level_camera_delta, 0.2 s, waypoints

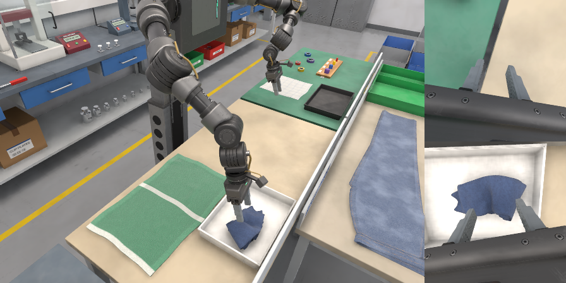R 125 740 603, 22 96 -19, -40 -9 -91, 70. L 374 717 1384, 30 94 -16, -47 0 -88, 40. Base. Camera 1692, 2 61 79, 100 -3 0

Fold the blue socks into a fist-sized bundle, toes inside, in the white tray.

R528515523500499500464 L500500500500501500500 B500500500
